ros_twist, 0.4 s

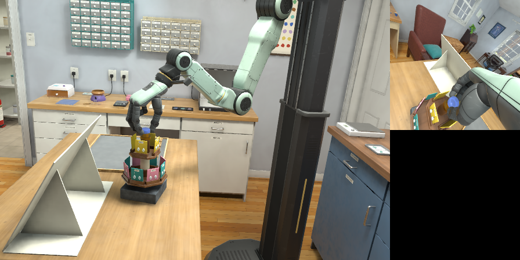R 590 255 246, 0 1 -100, 95 30 0, 22, tips 18 34 148, 31 74 149, 8 75 150, -13 52 67. Base. Camera 639 1329 601, -19 -93 -31, -98 18 6

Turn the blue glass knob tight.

twist: {linear: {x: -0.002, y: -0.001, z: 0.000}, angular: {x: 0.01, y: 0.00, z: -0.23}}
gripper: {position: 0.007}
thumb: {thumb_x: 0.003, thumb_y: 0.005, thumb_z: -0.001}
index: {index_x: 0.000, index_y: -0.001, index_z: 0.001}
middle: {middle_x: 0.001, middle_y: -0.002, middle_z: -0.001}
ring: {ring_x: 0.000, ring_y: 0.000, ring_z: 0.000}
cmd_vel: {linear: {x: 0.000, y: 0.000}, angular: {z: 0.000}}
